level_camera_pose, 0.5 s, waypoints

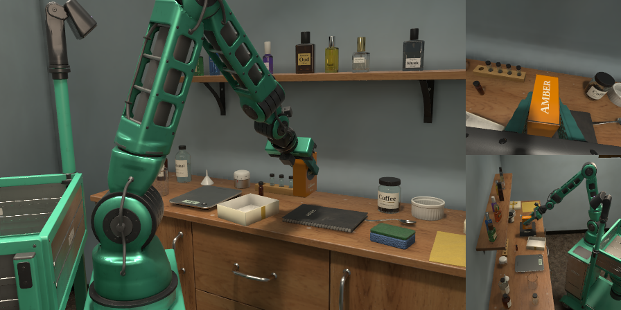R 212 314 1288, 44 60 67, 84 -1 -54, 40. Camera 456, -1 20 98, 100 4 0
R553578572544560567584499446040

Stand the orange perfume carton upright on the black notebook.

R566586563544560567584500445036
